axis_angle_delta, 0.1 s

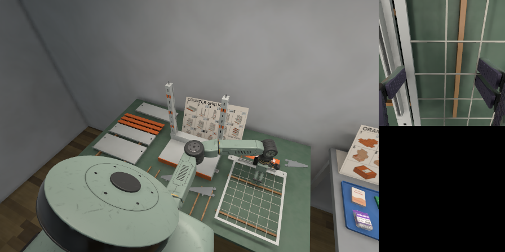R 749 -287 805, 1 0 -100, -100 -1 -1, 101. Base. Camera 58 -198 1796, 64 31 -70, 41 -91 -2

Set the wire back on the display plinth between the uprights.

position: 0.0 0.4 0.6; rotation: -0.93 0.36 0.01 0.6; gripper: 8.8
base: 0.0 0.0 0.0
